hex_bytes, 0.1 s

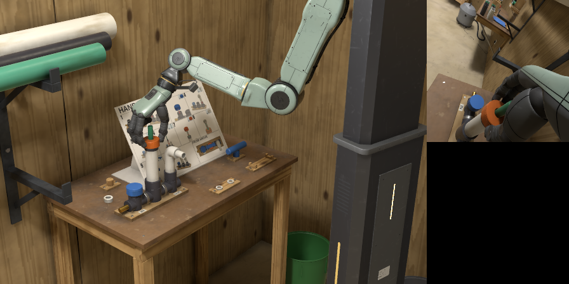R -196 798 1866, 1 100 0, -86 0 -51, 45, tips 18 24 149, 31 88 150, 8 89 149, -13 52 67. Base. Camera 1801, 0 40 92, 100 0 0

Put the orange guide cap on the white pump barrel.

8008008008018049A6BCE800800800800800800800800800800800800800800800
